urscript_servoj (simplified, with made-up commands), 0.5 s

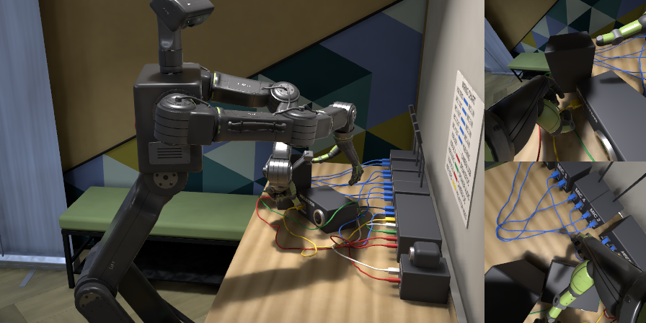R joints 82 -10 -92 47 -94 71 -126, 513 150 131, -51 14 -85, 86 16 -48, 96, tips 14 -34 109, 21 128 109, 4 127 110, -13 111 114, -30 94 104. L joints 82 -1 -120 97 -102 110 42, 380 81 66, 44 19 -88, 32 -95 -4, 16, tips 17 -25 106, 17 -70 108, 6 -44 74, -10 -40 66, -22 -39 60. Torso joints 462. Base. Camera 120 -1507 794, 6 94 -35, 100 -6 0
right: servoj([1.4336, -0.1778, -1.6008, 0.8163, -1.6492, 1.2328, -2.2045])
right: rq_move(0)
right: set_thumb([0.014, -0.034, 0.109])
right: set_index([0.021, 0.128, 0.109])
right: set_middle([0.004, 0.127, 0.110])
right: set_ring([-0.013, 0.111, 0.114])
right: set_little([-0.030, 0.094, 0.104])
left: servoj([1.4331, -0.0232, -2.0890, 1.6939, -1.7837, 1.9190, 0.7262])
left: rq_move(212)
left: set_thumb([0.017, -0.025, 0.106])
left: set_index([0.017, -0.070, 0.108])
left: set_middle([0.006, -0.044, 0.074])
left: set_ring([-0.010, -0.040, 0.066])
left: set_little([-0.022, -0.039, 0.060])
set_torso([0.462])
set_base([0.000, 0.000, 0.0000])

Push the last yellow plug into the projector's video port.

right: servoj([1.4385, -0.1535, -1.6070, 0.8436, -1.6659, 1.2130, -2.2079])
right: set_thumb([0.015, -0.026, 0.113])
right: set_index([0.021, 0.122, 0.112])
right: set_ring([-0.013, 0.126, 0.109])
right: set_little([-0.030, 0.122, 0.088])
left: servoj([1.4456, -0.0203, -2.0719, 1.7363, -1.7604, 1.9409, 0.7582])
left: rq_move(211)
left: set_thumb([0.017, -0.025, 0.107])
left: set_little([-0.021, -0.039, 0.059])
set_base([0.000, 0.000, 0.0003])
